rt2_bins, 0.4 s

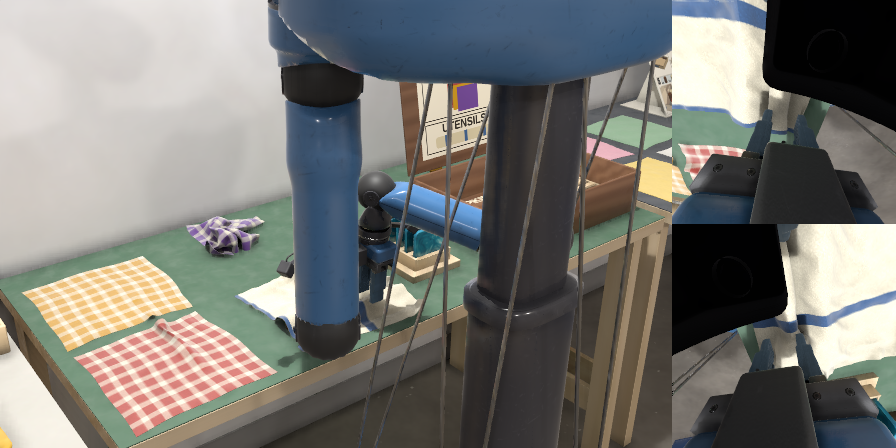R 309 -50 862, 8 0 -100, 100 0 8, 34. L 307 75 861, 7 0 -100, -100 0 -7, 33. Base. Camera -818 840 1678, 74 -53 -42, -59 -81 -1

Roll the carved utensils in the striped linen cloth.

0 115 104 122 128 137 120 174 118 120 120 128 138 116 184 128 128 128
